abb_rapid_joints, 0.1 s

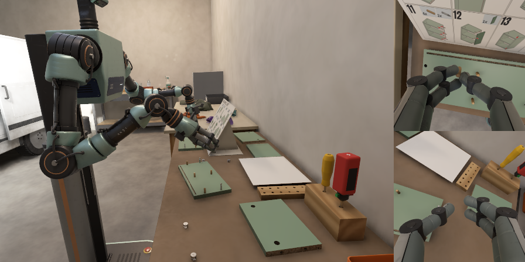R joints -12 15 136 15 -75 67, 482 -239 205, 73 12 -67, 44 -83 33, 14, tips 0 -16 145, 12 15 146, -12 15 147. L joints 1 52 97 45 -85 99, 469 505 115, 19 10 -98, 7 -99 -9, 0, tips 0 8 145, 12 -9 146, -12 -3 145. Torso joints 738. Base. Camera 398 -977 458, 5 97 -25, 100 -6 -4
T_ROB_R: MoveAbsJ [-12.4,15.2,136.4,14.6,-74.5,66.7], vmax, fine, tool0;
T_ROB_R: g_MoveTo 14.0;
T_ROB_R: Set_thumb [0.0,-16.1,145.3];
T_ROB_R: Set_index [11.5,14.9,146.4];
T_ROB_R: Set_middle [-11.5,15.0,146.9];
T_ROB_L: MoveAbsJ [1.5,51.8,97.3,45.3,-85.3,99.1], vmax, fine, tool0;
T_ROB_L: g_MoveTo 0.0;
T_ROB_L: Set_thumb [0.0,8.1,145.1];
T_ROB_L: Set_index [11.5,-9.0,146.5];
T_ROB_L: Set_middle [-11.5,-3.3,145.3];
Set_torso [738.1];
Set_base [0.0,0.0,0.0];

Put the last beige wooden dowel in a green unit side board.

T_ROB_R: g_MoveTo 14.4;
T_ROB_R: Set_index [11.5,14.7,146.4];
T_ROB_R: Set_middle [-11.5,14.1,146.1];
T_ROB_L: MoveAbsJ [6.4,51.0,86.2,44.6,-87.7,93.0], vmax, fine, tool0;
T_ROB_L: Set_thumb [0.0,4.9,143.7];
T_ROB_L: Set_index [11.5,-2.2,143.5];
T_ROB_L: Set_middle [-11.5,-3.2,145.4];
